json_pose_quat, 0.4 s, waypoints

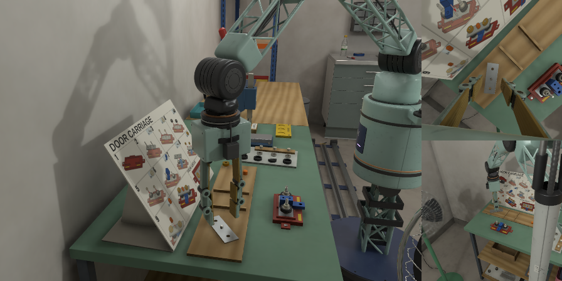R 624 748 865, -2 -2 -100, -81 -59 2, 58. Base. Camera 505 1465 1338, 19 -91 -36, -98 -20 -1
{"arm": {"position": [0.624, 0.748, 0.865], "rotation": [0.011, 0.891, -0.454, -0.003], "gripper": 0.058}, "base": [0.000, 0.000, 0.000]}

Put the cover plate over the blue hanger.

{"arm": {"position": [0.625, 0.749, 0.834], "rotation": [-0.001, 0.892, -0.453, 0.001]}}
